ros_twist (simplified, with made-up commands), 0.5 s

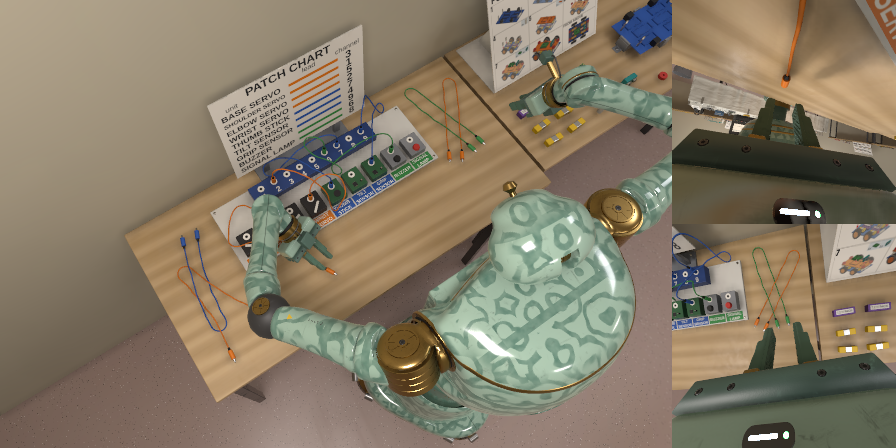R 416 -399 251, 49 4 -87, 7 -100 -1, 26. L 388 209 58, -68 -33 -66, 43 -90 0, 26. Base. Camera 35 424 1412, 29 -21 -93, -55 -83 1

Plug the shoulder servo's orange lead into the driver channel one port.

right_twist: {linear: {x: 0.000, y: 0.000, z: 0.000}, angular: {x: 0.00, y: 0.00, z: 0.00}}
right_gripper: {position: 0.026}
left_twist: {linear: {x: -0.023, y: -0.004, z: -0.068}, angular: {x: 0.00, y: 0.03, z: 0.04}}
left_gripper: {position: 0.026}
cmd_vel: {linear: {x: 0.000, y: 0.000}, angular: {z: 0.000}}
